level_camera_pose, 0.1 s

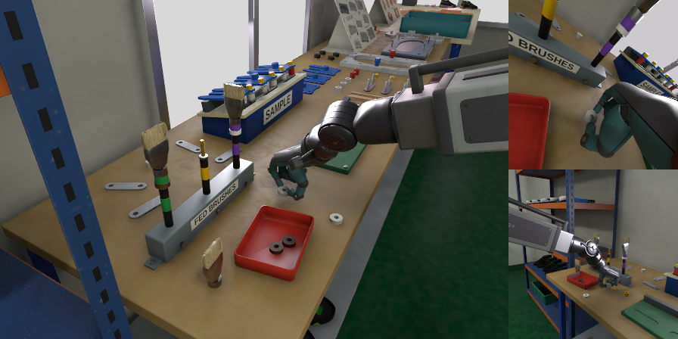R 68 465 650, -2 100 1, -58 -2 81, 4, tips 18 29 104, 18 64 105, 7 33 77, -8 30 69, -17 31 62. Camera 480, 0 53 85, 100 0 0
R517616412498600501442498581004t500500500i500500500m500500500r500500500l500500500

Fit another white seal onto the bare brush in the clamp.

R516608411498600501437498578000t500504498i500498499r500500498l500501501
